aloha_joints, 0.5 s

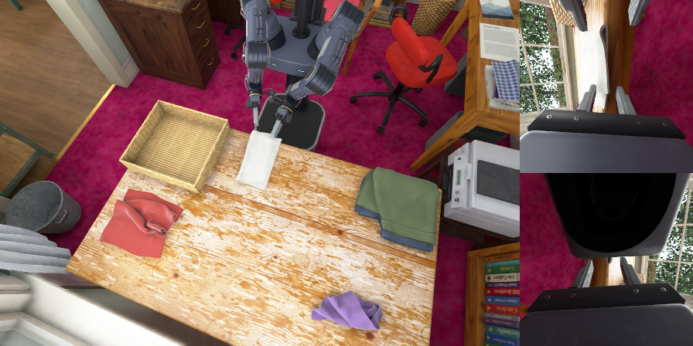R joints -20 95 -24 122 -2 -97 -85, 437 -86 779, 87 32 -38, 36 13 92, 50. L joints -4 94 7 112 4 -92 -117, 465 20 767, 91 -16 -37, -37 7 -93, 37. Torso joints 567. Base. Camera 1133 221 1837, -38 -17 -91, -33 94 -4
[-0.061, 1.645, 0.115, 1.946, 0.076, -1.611, -2.041, 0.34, -0.357, 1.649, -0.415, 2.124, -0.029, -1.688, -1.491, 0.45, 0.567, 0.000, 0.000, 0.000]

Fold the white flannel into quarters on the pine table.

[-0.065, 1.635, 0.152, 1.924, 0.124, -1.596, -2.062, 0.24, -0.355, 1.656, -0.414, 2.121, -0.027, -1.699, -1.493, 0.45, 0.566, 0.000, 0.000, 0.000]
